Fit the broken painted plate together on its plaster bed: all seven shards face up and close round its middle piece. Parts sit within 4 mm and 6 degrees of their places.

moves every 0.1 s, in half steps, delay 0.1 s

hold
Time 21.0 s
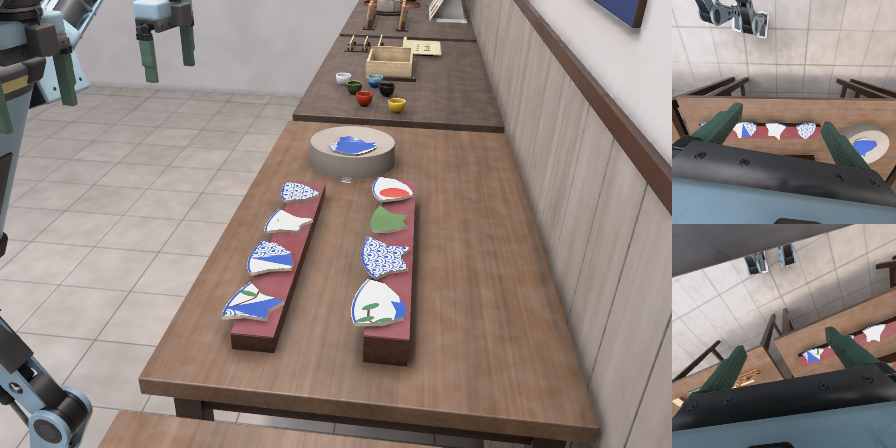C529 R396571449501600499532500595110e382529375 L422576529500600500533500595110e376535589

Re507510500
Re519524502
Re526534502
hold
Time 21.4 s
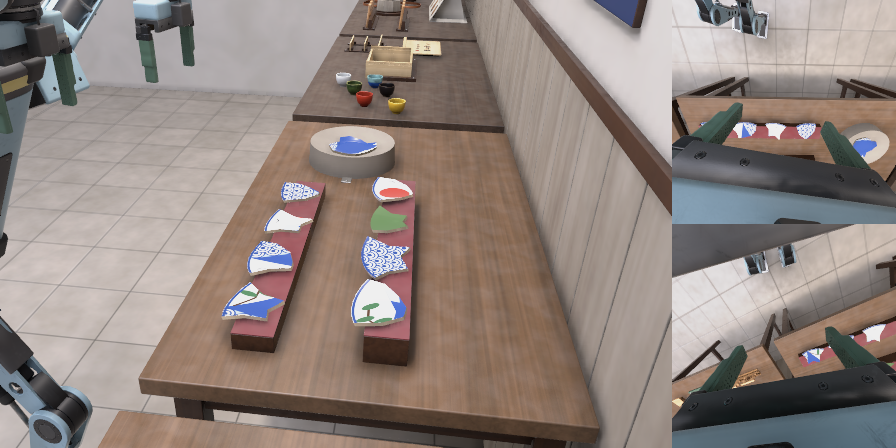C529 R396571449501600500532500595110e385533375 L422576529500600500533500595110e376535589

Re509514502
hold
hold
hold
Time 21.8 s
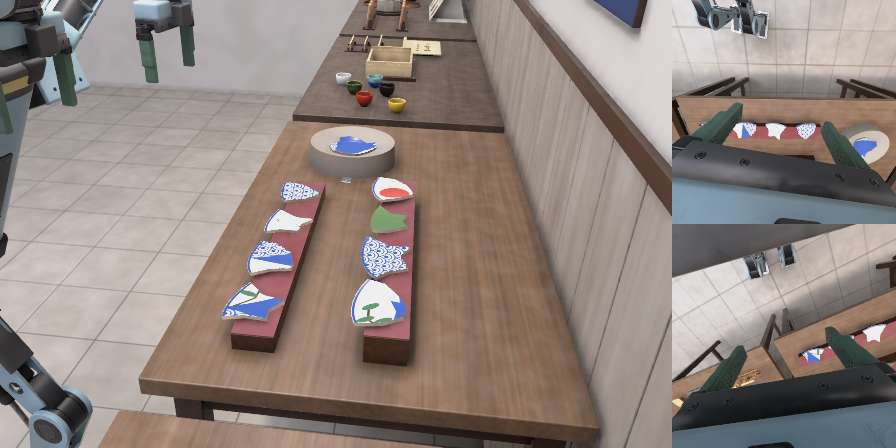C529 R396571449501600500532500595110e386535376 L422576529500600500533500595110e376536589

hold
B502500501
B509502507
B522506517
B536510527
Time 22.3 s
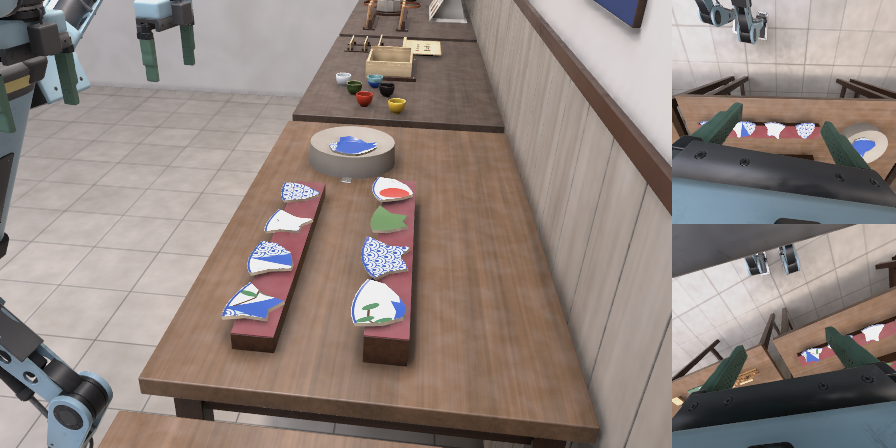C529 R400570451501600500530500595110e392535377 L424575531501600500530500595110e377536590

B547513535
B555515541
B559517544
B559517545
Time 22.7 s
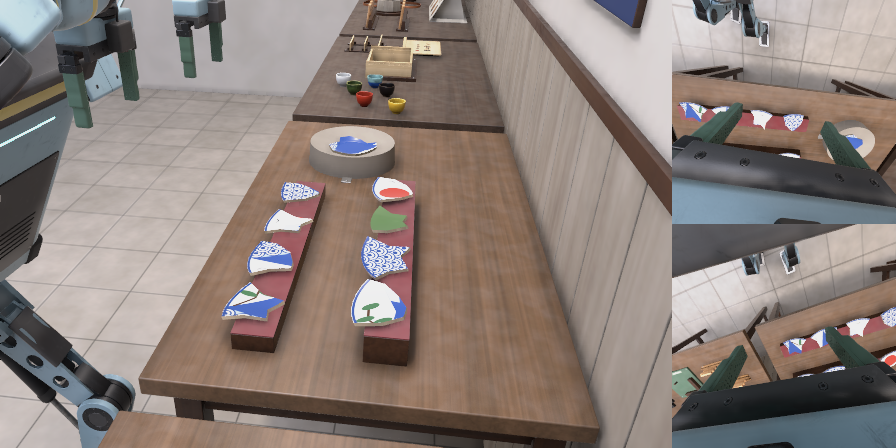C529 R422571457501600500521500598110e416535382 L438576540500600500521500598110e383536593

B555516543
B549514537
B539511530
B527507521
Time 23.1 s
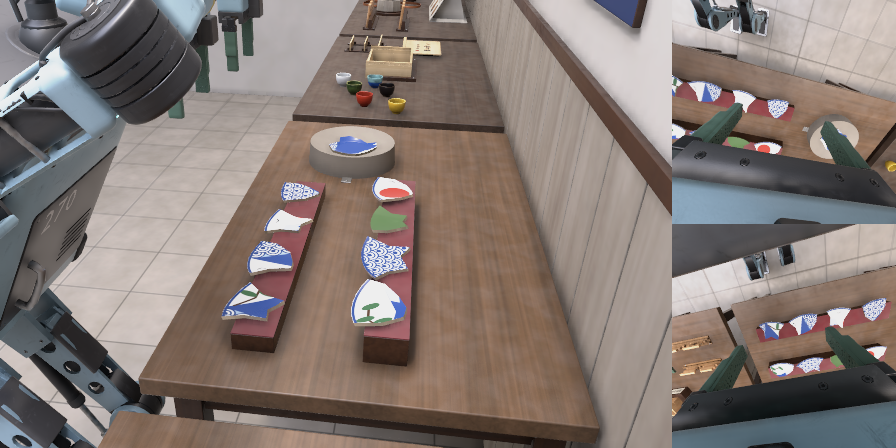C529 R448571470500600500508500600110e456535395 L454576553500600500508500600110e393536600

B513503510
hold
hold
hold
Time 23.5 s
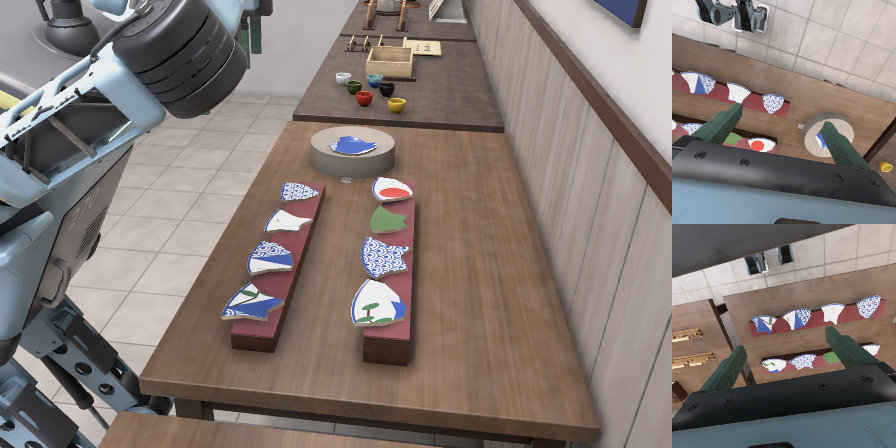C529 R450571471501600500506500600110e461535397 L454576555500600500506500600110e394536600

hold
hold
hold
hold
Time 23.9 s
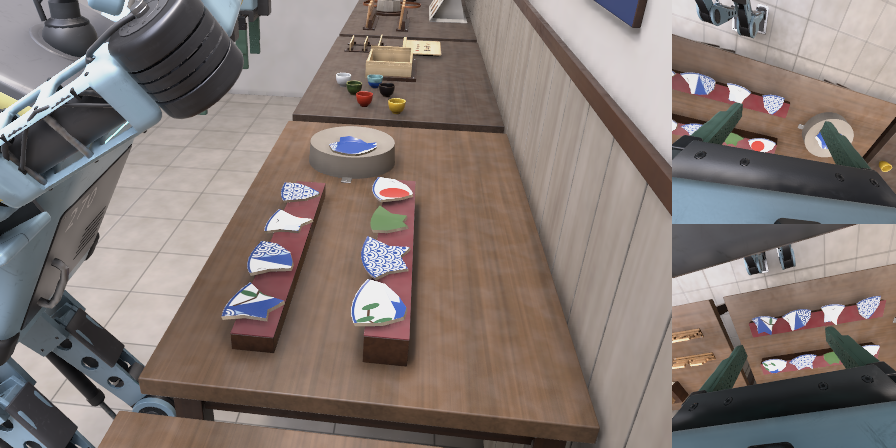C529 R451571471501600500506500600110e460535397 L455576555500600500506500600110e394536600

hold
hold
L502502501
L502506504497502500500
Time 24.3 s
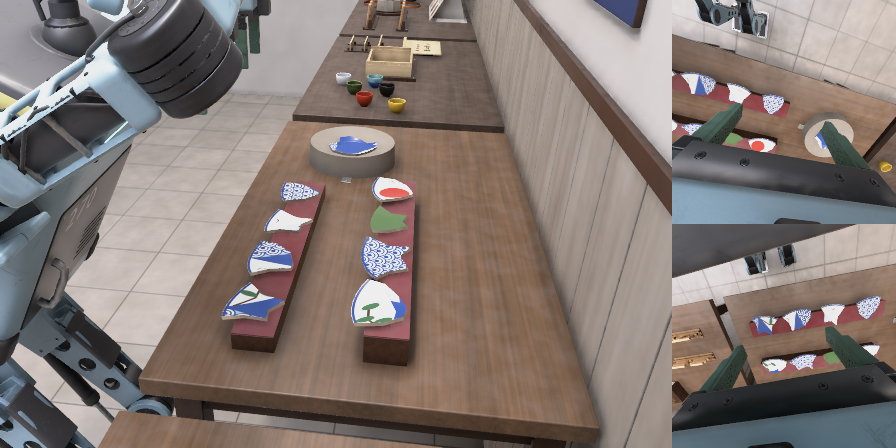C529 R451571471501600500506500600110e461535397 L455576555500600500506500600110e394536601

L502510507494504498500e497520510
L504514511491504498500e495526514
L504518511491506498500e496530515
L507522510488508499500e499536517
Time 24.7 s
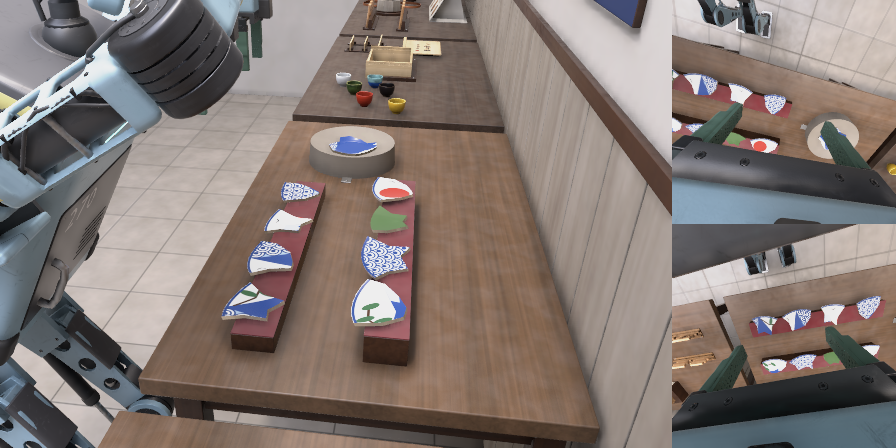C529 R451571471501600500506500600110e461535397 L455579557501600494509505599110e393541603

L510526510488512499500e503542520
L511530509487514497500e504548521
L512534504485516496500e510556520
L516538499485518496500e513558520
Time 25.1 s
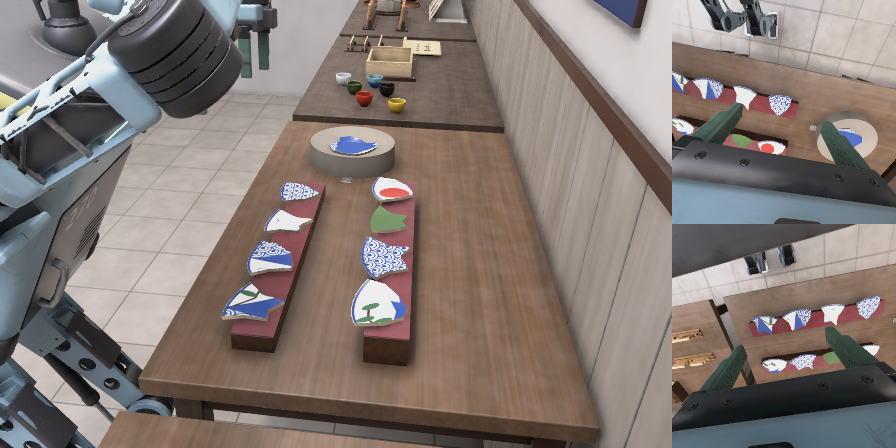C529 R451571471501600500506500600110e461535397 L458585559502599484519515597110e394551608

L519542495485522496500e522562517
L521544489485524496500e529564515
L523546480485528496500e533564513
L525546471486532495500e542560507
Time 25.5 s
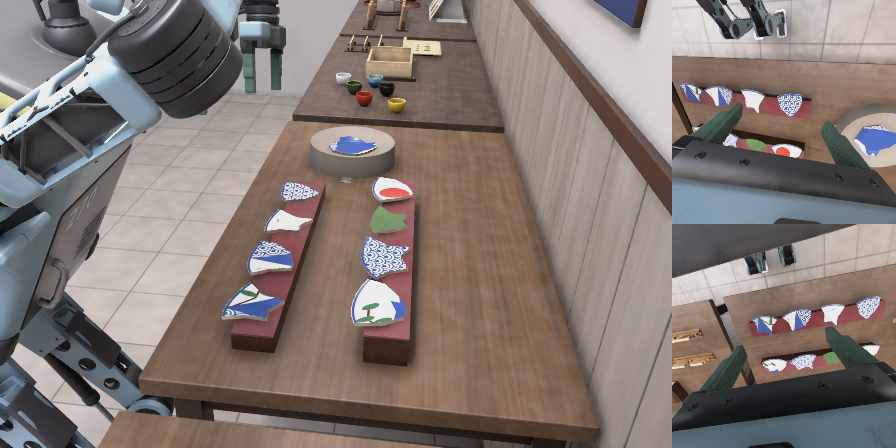C529 R451571471501600500506500600110e461535397 L462595557500596473537525589110e400565611

L527546462486536495500e550556503
L528544454489538494500
L528544448490540493500e565550494
Re498496499 L527542442495542491500e567540489
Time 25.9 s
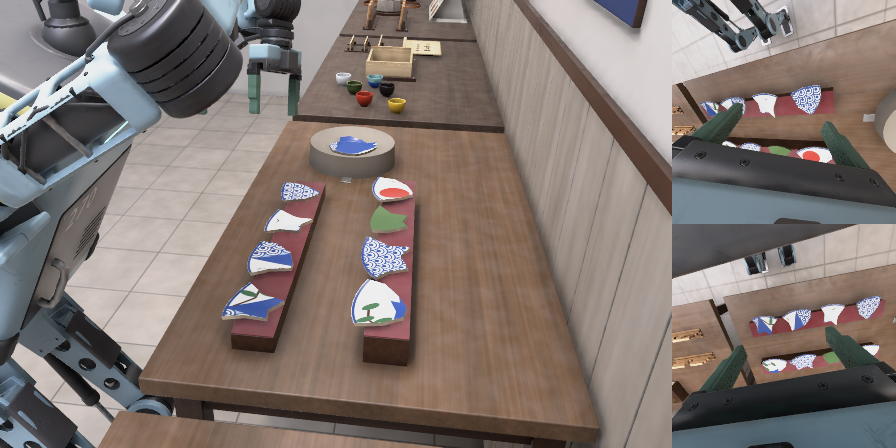C529 R451571471501600500506500600110e461534397 L468605548495594465561530573110e412577611

L525536438497544490500e569530485
L521534433499548489500e580526475
L520530435500548490500e576514473
L518528438505546491500e572500472
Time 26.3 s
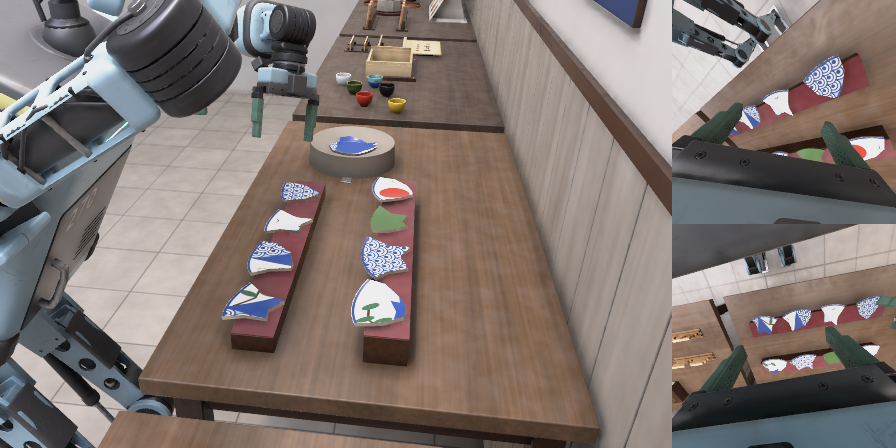C529 R451571471501600500506500600110e460534397 L473612534490594466584526548110e428582606

L515524441507546488500e571494467
L510522445509544489500e567490466
L508522451510542490500e562486465
L509518459511540489500e555478464
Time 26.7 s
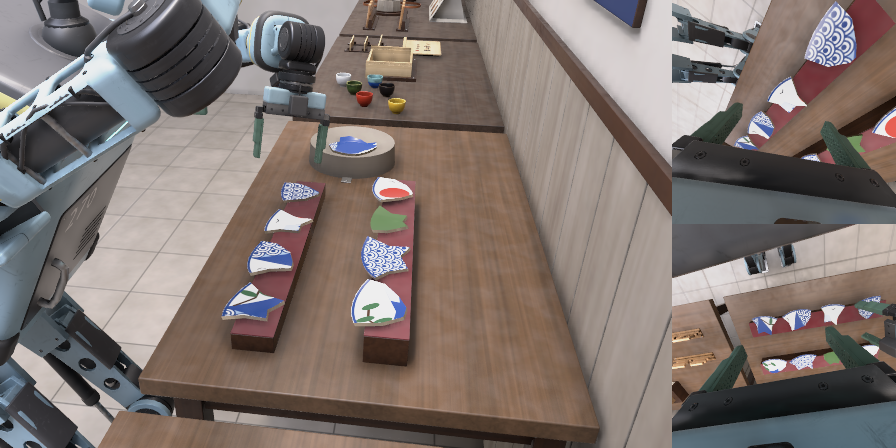C529 R451571471501600500506500600110e460535397 L476617522488596476597517519110e442580599

L508516463513538490500e551474463
L506514469513536490500e543472467
L506514476515532491500e538470467
L506512482513528493500e531472473
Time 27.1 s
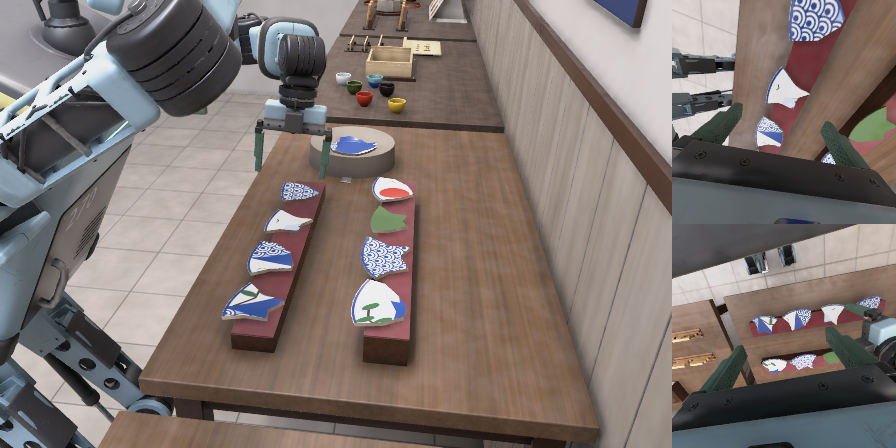C529 R451571471501600500506500600110e460534397 L477621515490599489599509493110e452574591

L507508488512524491500e524470476
L505508491510520493500e520476477
L505504494509516495500e516482482
L504506495507512498500e513486483
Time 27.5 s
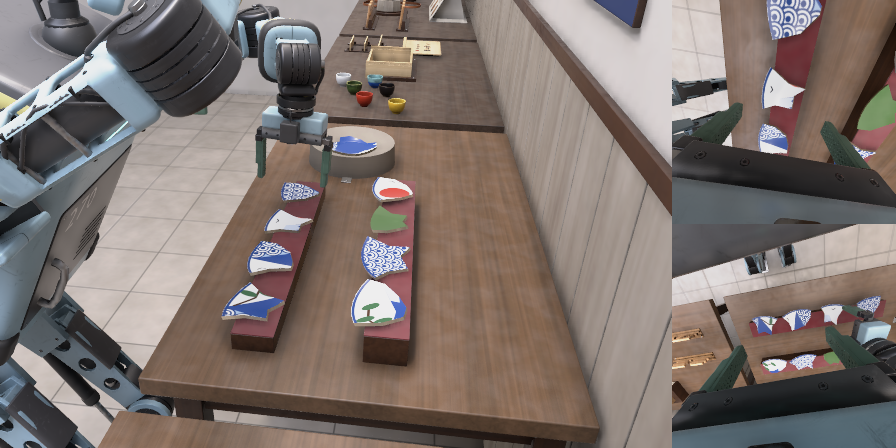C529 R451571471501600500506500600110e460535397 L479622513494600498597505478110e457569586

L502504497506508499500
L501500498504504498500
L500502500501502498500
hold
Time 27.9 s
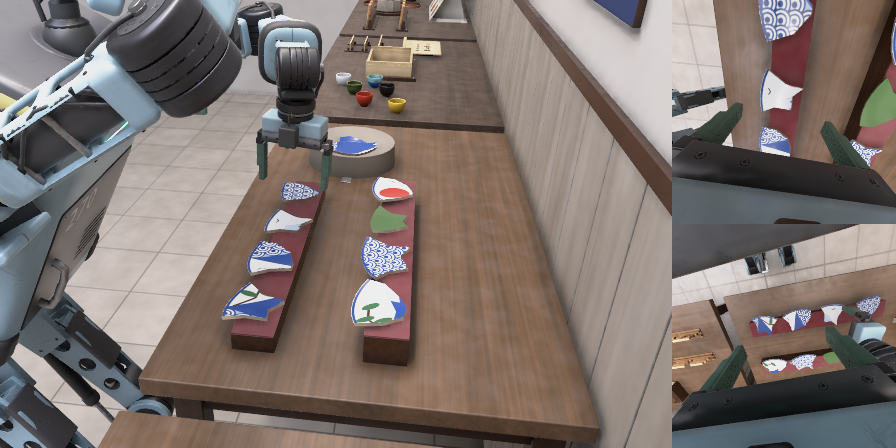C529 R451571471501600500506500600110e460534397 L479623513495600502597505475110e458568585

hold
R499500482 L499512502
R497500462 L497528500
R497500442e505520448 L496542499
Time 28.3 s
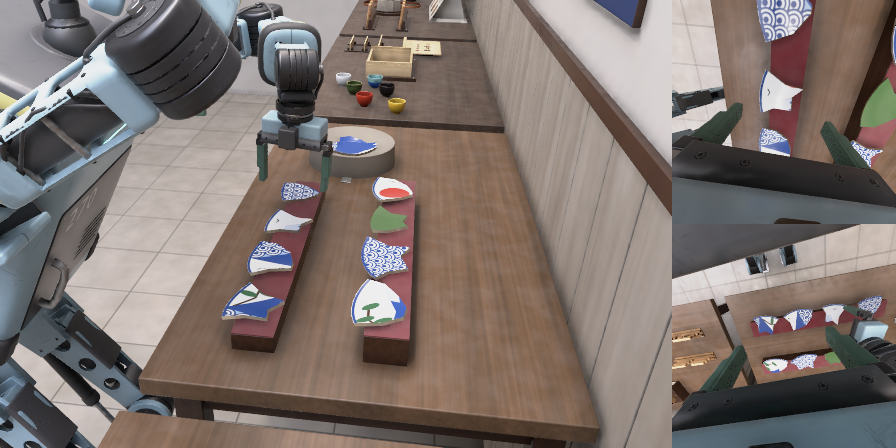C529 R450571467501600500506500600110e460535394 L479626513495600501597505475110e458569585

R497500452e506520459 L494548501
R500500477 L496534502
hold
hold
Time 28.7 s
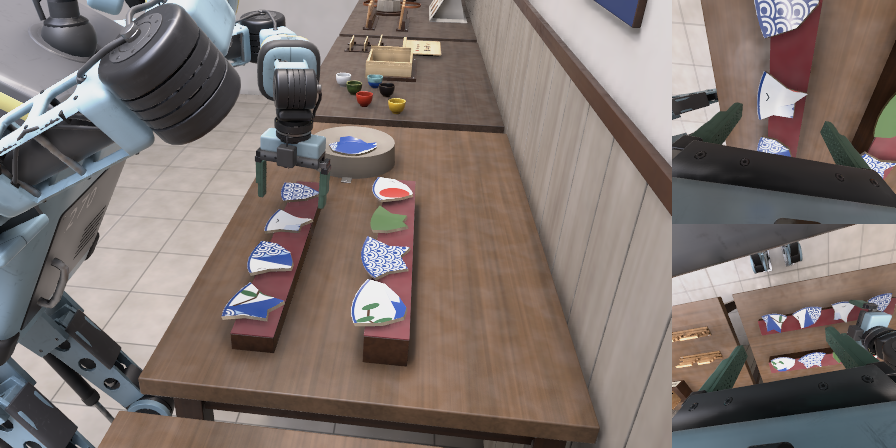C529 R450571461501600500506500600110e461538388 L478633513495600502597505475110e458572585

hold
hold
hold
L500512500499498502500
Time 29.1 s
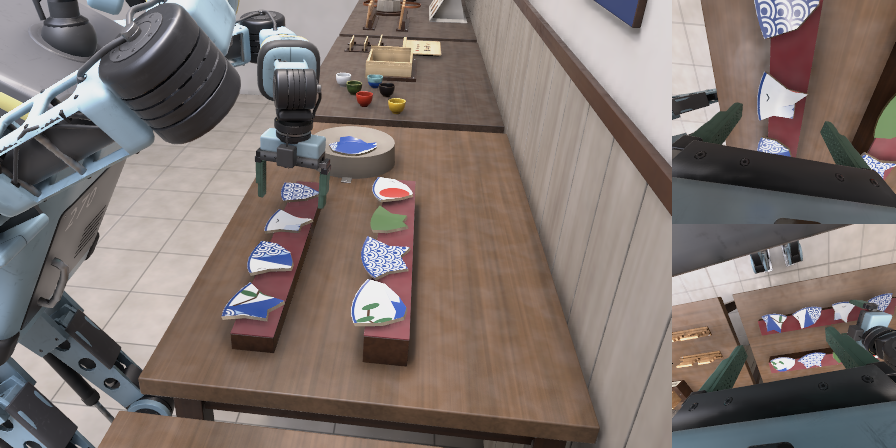C529 R450571461501600500506500600110e461538388 L478632513495600502597505475110e458572585

L498526499
L498538499
L498542499
L500542500
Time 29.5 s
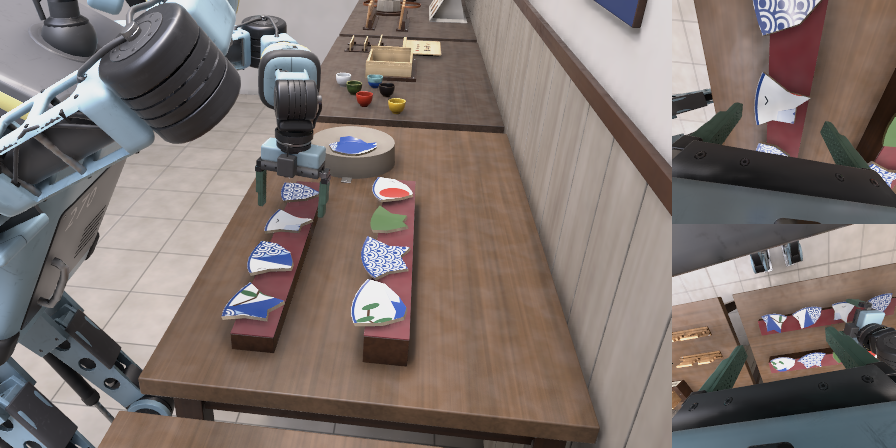C529 R450571461501600500506500600110e461538388 L478640513494600501597506475110e459576585

L500538500e502512501
L500528500e502508497
L500518500e502502497
L504510498e502504497
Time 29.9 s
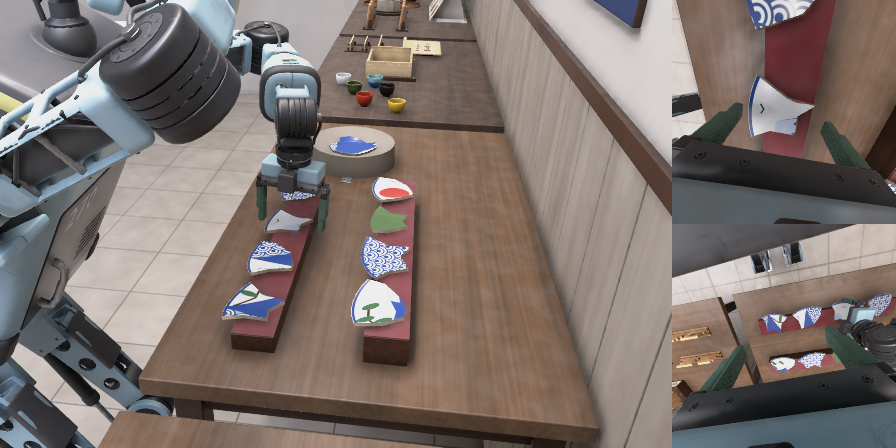C529 R450571461501600500506500600110e461538388 L478646513495600501597506475110e459578585

L507506498e504506495
L507502498e502504497
Le501500498
hold
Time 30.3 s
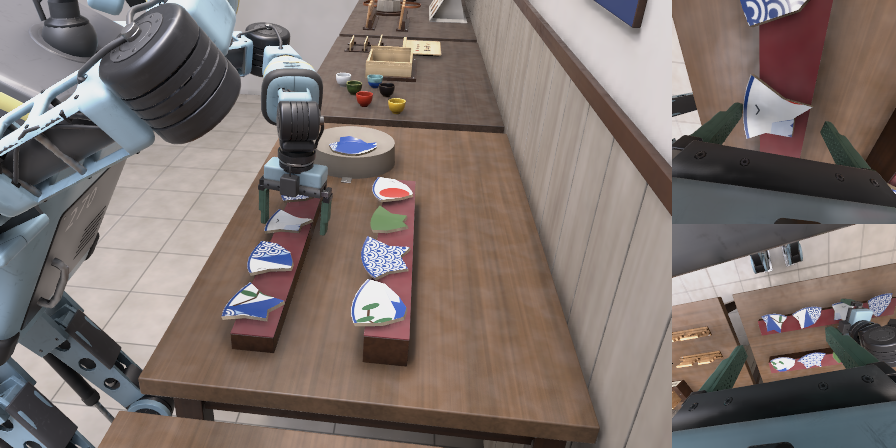C529 R450571461501600500506500600110e461538388 L479647513495600501597506475110e460578584

L500500500500500500460
L500500500500500500460
L500500500500500500460
L500498500500500500466
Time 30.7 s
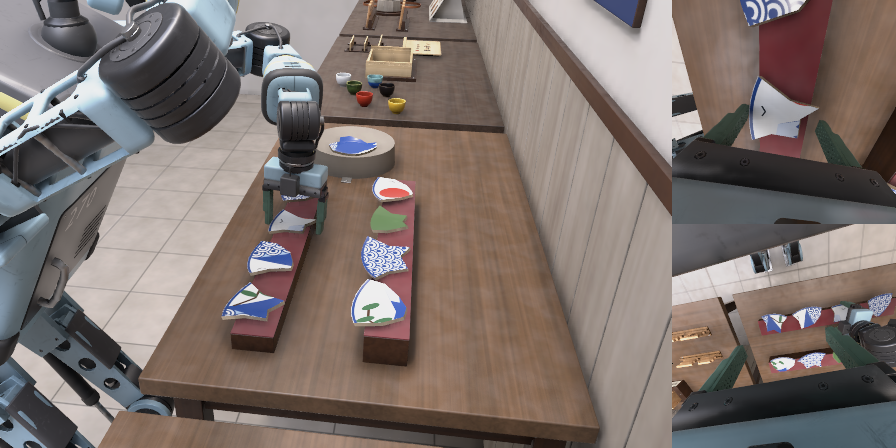C529 R450571461501600500506500600110e461538388 L479647513494600501597506475079e460578584

hold
L500500500
hold
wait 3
R502502491 L504488505498494499500
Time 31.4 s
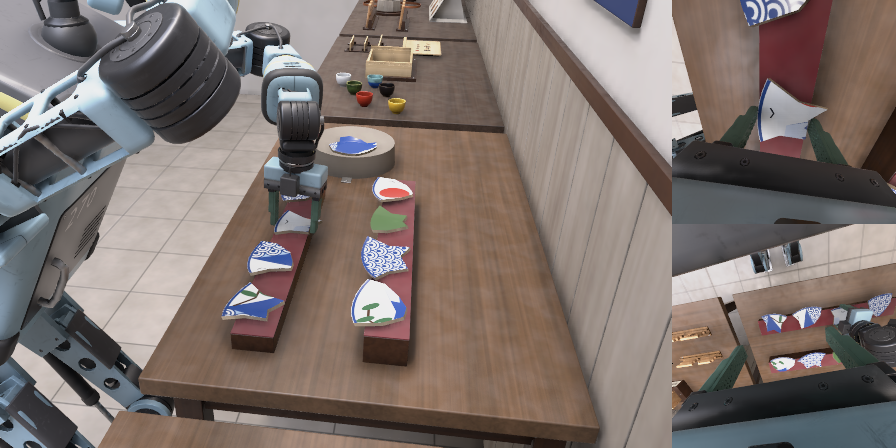C529 R450571461501600500506500600110e461538388 L479647513494600501597506475070e460578584

R505504481 L509476515500486497500
R508504463e489500461 L518468532502470497500
R512506449e480494444 L528468549502454497500
R514510435e480504431 L537470564501440496500
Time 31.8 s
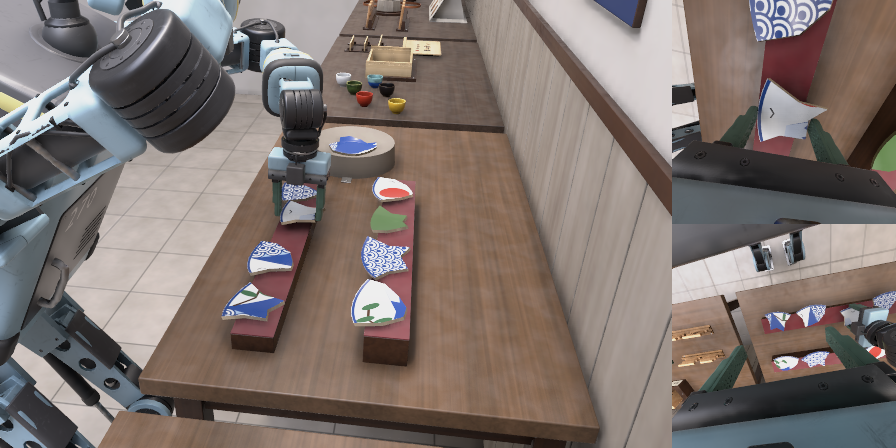C529 R452572454501600500506500600110e459538380 L483641519496600501600504496070e455576589

R519512426e482520425 L541472572500434493500
R522514416e471518417 L543476576500430493500
R524514407e458514410 L544480577499428494500
R522514403e456522410 L544482577499428494500
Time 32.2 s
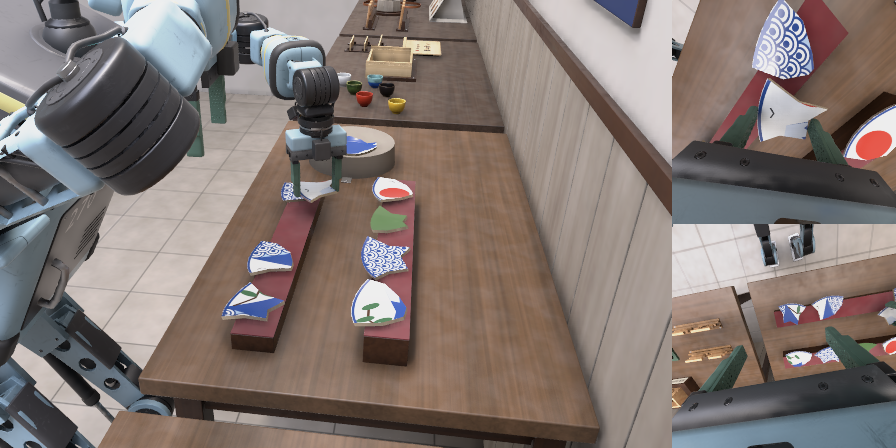C529 R456575437501600500506500600110e453541363 L492635535501600500589499546070e445575597

R523516402e458536417 L544484577499428494500
R525516403e451532422 L544486577498428493500
R525514406e444522429 L544486577496430492500
R520512412e446522438 L544488577496430492500
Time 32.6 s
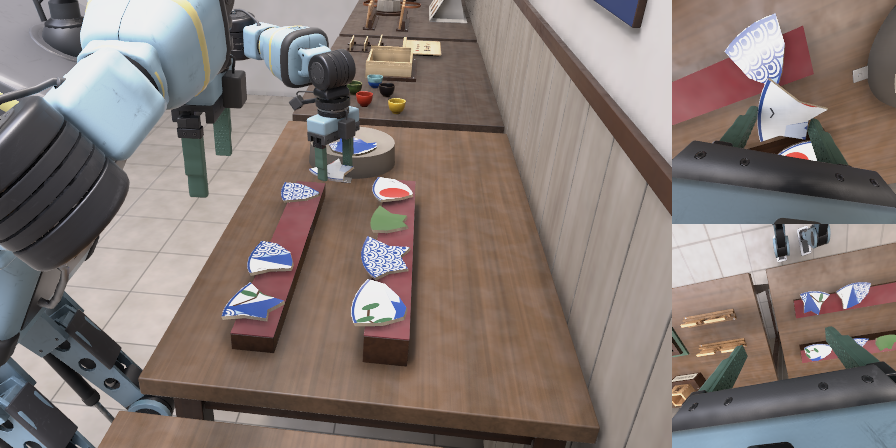C529 R462578416501600500506500600110e442548346 L501632552506600500553497585070e438574601

R518512418e455528450 L543490579495428494500
R518512431 L544490577494428495500
R516510444 L544490577492430494500
R511506460 L544492577492430494500
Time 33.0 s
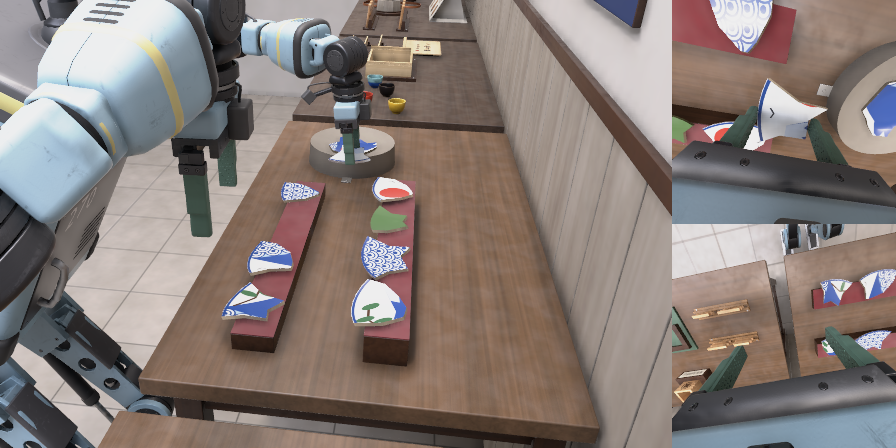C529 R465580401501600500506500600110e434554336 L510630569510599499502501600070e435575603

R505504474 L543494579492428494500
R503502487 L544494577490428493500
L544496577490430493500e504492498
L544498577489430494500
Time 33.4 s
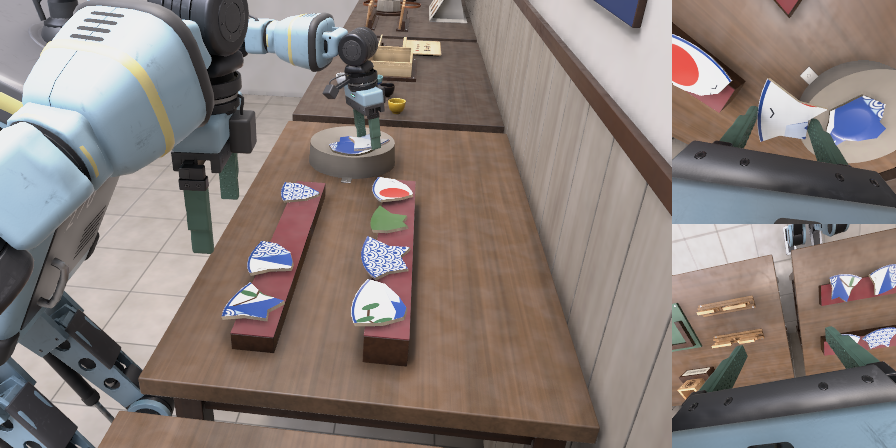C529 R466581397501600500506500600110e432555335 L519629585515599499451509587070e436575603

L544496577488430493500
L541500575486432495500
L541502572486434495500
L537506564488440496500
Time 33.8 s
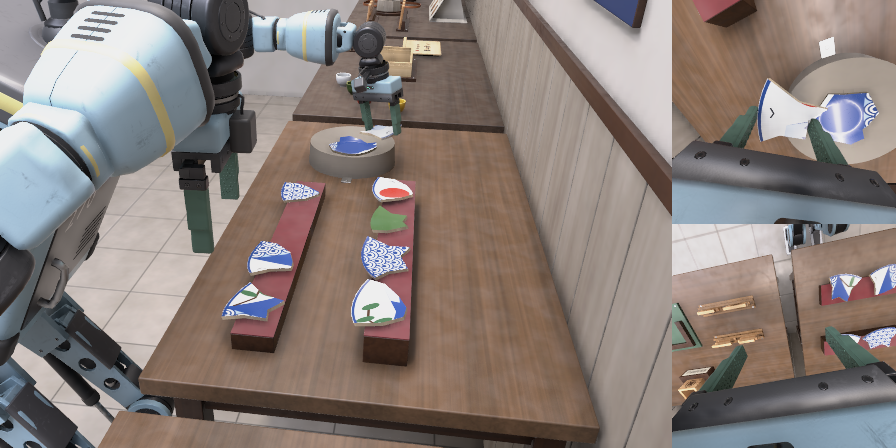C529 R466581397501600500506500600110e432555335 L527629602519598498415518550070e440575600

L533506556491450495500
L524510541492464497500
L516512528495476496500
L509510515498486499500
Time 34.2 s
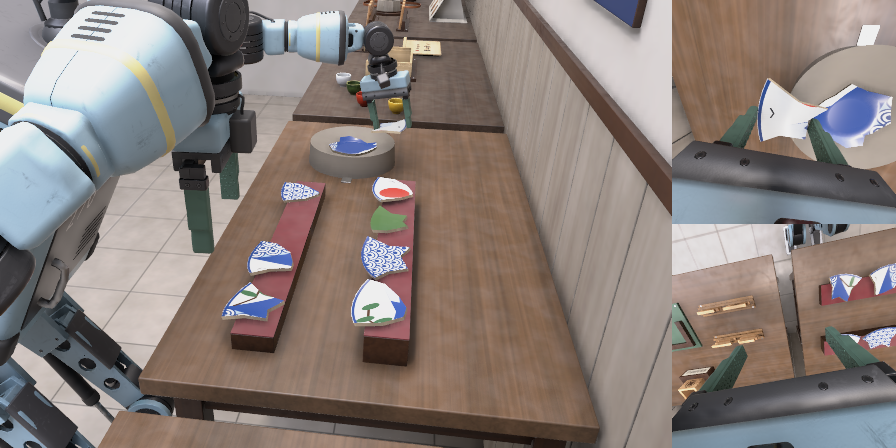C529 R466581398501600500506500600110e432555335 L533631611522597498405522522070e445576597

L502506507
hold
hold
hold
L497512500
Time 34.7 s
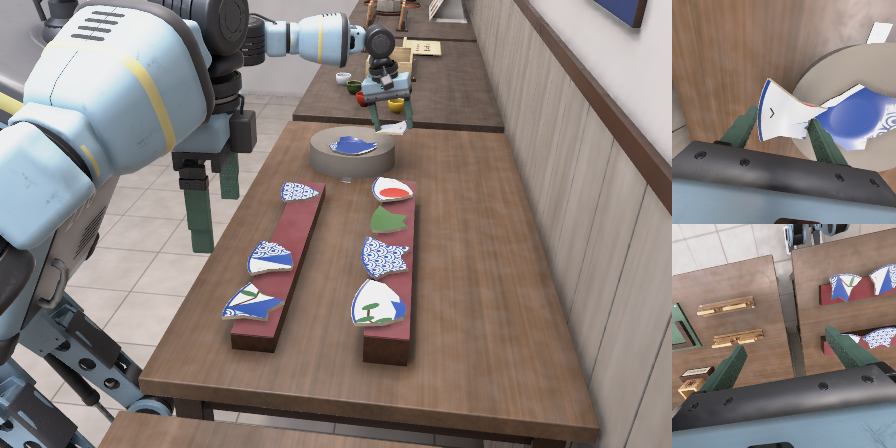C529 R466581398501600500506500600110e432555335 L533632612522597499405522520070e446577597

L496524499
L494534501
L496534499
L497528500
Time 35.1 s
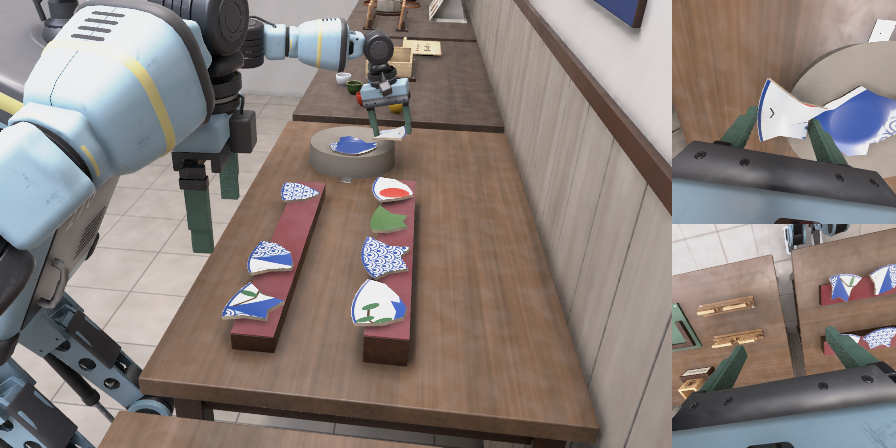C529 R466581398501600500506500600110e432555335 L532637612522597499405522520070e445579597

L500518500
L500510500
L500506500500500500510e498494499
L500502500500500500508
